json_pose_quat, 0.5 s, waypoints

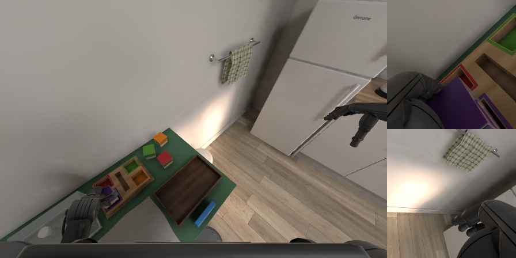R 374 -428 438, 0 0 -100, 100 0 0, 81, tips 13 -10 103, 18 89 104, 3 90 105, -11 90 102, -24 88 86. L 281 398 75, 0 0 -100, -71 -71 0, 58, tips 13 -4 104, 17 -75 106, 3 -76 105, -10 -76 102, -23 -72 92. Base. Head 0 49. Camera 129 -1 721, 66 0 -75, 0 -100 0
{"right": {"position": [0.374, -0.428, 0.438], "rotation": [0.001, -0.707, -0.707, 0.000], "gripper": 0.081, "thumb": [0.013, -0.010, 0.103], "index": [0.018, 0.089, 0.104], "middle": [0.003, 0.090, 0.105], "ring": [-0.011, 0.090, 0.102], "little": [-0.024, 0.088, 0.086]}, "left": {"position": [0.281, 0.398, 0.075], "rotation": [0.002, -0.924, 0.383, 0.000], "gripper": 0.058, "thumb": [0.013, -0.004, 0.104], "index": [0.017, -0.075, 0.106], "middle": [0.003, -0.076, 0.105], "ring": [-0.010, -0.076, 0.102], "little": [-0.023, -0.072, 0.092]}, "base": [0.000, 0.000, 0.000], "head": [-0.001, 0.851]}

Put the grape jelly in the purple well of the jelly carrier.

{"left": {"position": [0.281, 0.398, 0.065], "rotation": [0.008, -0.922, 0.387, -0.002], "gripper": 0.043, "thumb": [0.013, -0.017, 0.104], "index": [0.018, -0.067, 0.106], "middle": [0.003, -0.073, 0.105], "ring": [-0.010, -0.073, 0.102]}}
